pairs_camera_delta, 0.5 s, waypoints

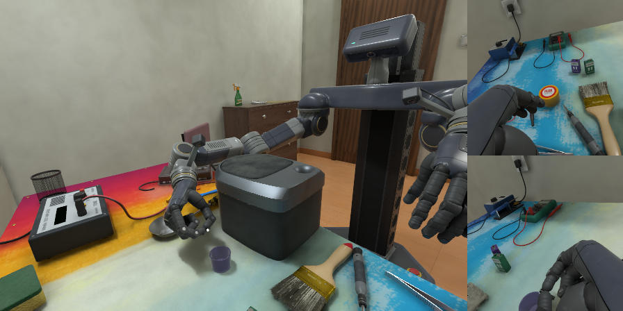R -51 156 433, 69 66 -30, -55 21 -81, 0, tips 18 39 106, 19 55 108, 6 44 67, -10 41 60, -22 40 54. L 297 89 358, -32 88 36, 53 -15 84, 96, tips 15 12 123, 21 -106 124, 4 -106 125, -13 -107 122, -28 -104 102. Camera 332, -6 -96 -29

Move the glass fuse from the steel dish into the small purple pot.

R: position x=+9 y=+5 z=-5 rotation rx=-0.1 ry=+0.1 rz=+0.1 thumb thumb_x=+0 thumb_y=+2 thumb_z=-1 index index_x=+1 index_y=-1 index_z=+0 middle middle_x=+0 middle_y=+0 middle_z=+0 ring ring_x=+0 ring_y=+0 ring_z=-1 little little_x=+0 little_y=+0 little_z=+0 | L: position x=+0 y=+0 z=+0 rotation rx=-0.1 ry=+0.0 rz=+0.0
